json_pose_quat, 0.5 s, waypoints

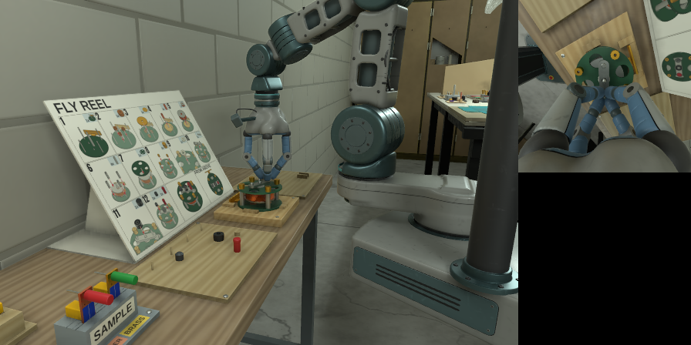R 452 125 87, 0 -1 -100, 78 -63 0, 7, tips 0 -13 158, 13 0 158, 0 13 157, -12 0 157. Base. Camera -233 713 317, 75 -62 -25, -64 -77 -1
{"arm": {"position": [0.452, 0.125, 0.087], "rotation": [0.003, 0.903, 0.430, -0.001], "gripper": 0.007, "thumb": [0.000, -0.013, 0.158], "index": [0.013, 0.000, 0.158], "middle": [0.000, 0.013, 0.157], "ring": [-0.012, 0.000, 0.157]}, "base": [0.000, 0.000, 0.000]}

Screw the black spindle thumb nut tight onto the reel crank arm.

{"arm": {"position": [0.455, 0.126, 0.087], "rotation": [0.003, 0.875, 0.484, -0.001], "gripper": 0.000, "thumb": [0.000, -0.009, 0.156], "index": [0.006, 0.000, 0.154], "middle": [0.000, 0.006, 0.154], "ring": [-0.007, 0.000, 0.154]}}
